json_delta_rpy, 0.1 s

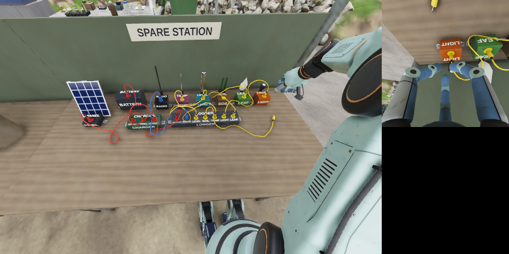R 582 -285 159, 48 -5 -88, 53 81 24, 20, tips 0 -18 147, 16 9 147, -16 9 147. Base. Head -3 54. Camera 57 207 581, 58 -3 -81, -5 -100 0

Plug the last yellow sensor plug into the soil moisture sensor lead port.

{"arm": {"position": {"x": -2.0, "y": 1.3, "z": 3.5}, "rotation": {"roll": -5.5, "pitch": 2.2, "yaw": 4.2}}}
